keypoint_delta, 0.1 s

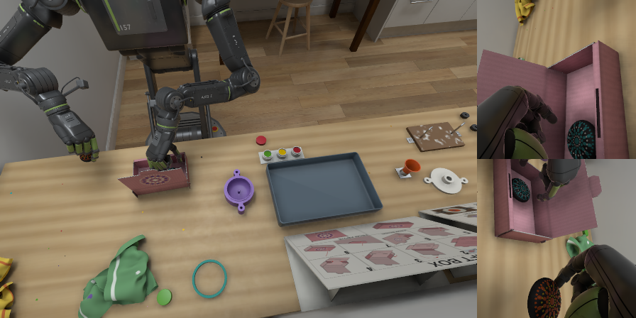R -464 629 392, -20 92 -33, 86 0 -52, 30, tips 14 15 124, 15 75 125, 6 45 63, -10 43 56, -22 42 51. L -225 694 381, 27 93 -26, 69 0 72, 40, tips 15 -9 124, 14 -85 125, 6 -44 74, -10 -41 64, -22 -40 58. Base. Camera 749, 0 86 51, 100 0 0

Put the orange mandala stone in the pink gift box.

R503500500513500491486500508t501518497i502482496m500500500r500500500l500500500 L505466510492503498500501504t500500500i500499500m500500500r500500500l500500501 B500500500
